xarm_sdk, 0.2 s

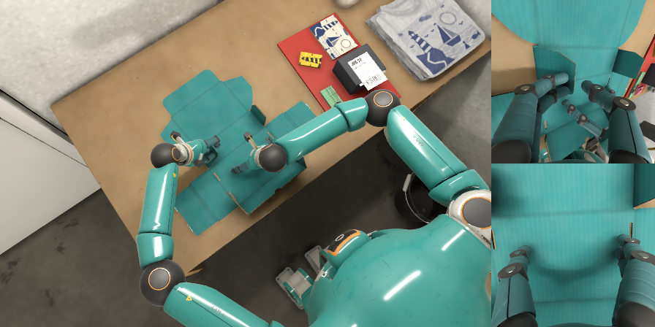R 518 -6 19, 35 -2 -94, 2 -100 3, 126, tips 0 -75 146, 12 74 147, -12 74 147. L 599 90 66, 1 -52 -85, 3 -85 52, 18, tips 0 21 145, 12 -15 146, -12 -13 145. Base. Camera 289 200 1112, 20 -15 -97, -61 -79 0
right.set_servo_cartesian([517.8, -6.2, 19.0, 178.5, -20.2, 1.7])
right.set_gripper_position(850)
right.move_thumb(0.0, -74.9, 145.6)
right.move_index(11.5, 73.5, 146.5)
right.move_middle(-11.5, 73.9, 146.6)
left.set_servo_cartesian([599.0, 90.1, 66.4, 148.5, 0.4, 2.1])
left.set_gripper_position(122)
left.move_thumb(0.0, 21.1, 145.2)
left.move_index(11.5, -15.1, 145.6)
left.move_middle(-11.5, -12.9, 145.3)
base.move(0.0, 0.0, 0.0)

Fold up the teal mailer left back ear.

right.set_servo_cartesian([517.0, -7.2, 5.3, 178.8, -19.7, 1.8])
right.set_gripper_position(787)
right.move_thumb(0.0, -64.0, 148.7)
right.move_index(11.5, 73.8, 146.4)
right.move_middle(-11.5, 46.1, 153.1)
left.set_servo_cartesian([600.9, 71.4, 45.9, 148.4, 0.3, 2.2])
left.set_gripper_position(170)
left.move_thumb(0.0, 21.4, 145.3)
left.move_index(11.5, -20.5, 146.6)
left.move_middle(-11.5, -21.9, 147.8)
base.move(0.0, 0.2, 0.0)
